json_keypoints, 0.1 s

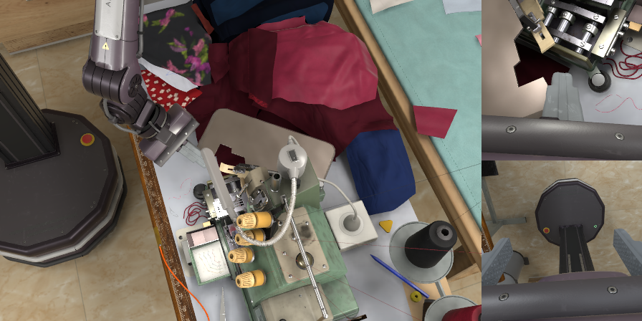R 305 38 421, 0 0 -100, 0 -100 0, 110. L 402 500 95, 38 53 -76, 40 -84 -38, 0. Camera 836 444 1006, -41 13 -90, 31 95 0
{"right": {"points": [305.2, 38.5, 541.2, 304.9, 103.2, 421.0, 304.9, -26.8, 421.3]}, "left": {"points": [355.7, 436.9, 186.0, 405.8, 491.6, 91.2, 397.8, 508.3, 98.8]}}

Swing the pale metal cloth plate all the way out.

{"right": {"points": [305.1, 38.3, 541.3, 305.0, 103.2, 421.2, 305.0, -26.8, 421.3]}, "left": {"points": [339.2, 447.0, 184.5, 389.0, 503.6, 90.5, 380.2, 521.0, 98.8]}}
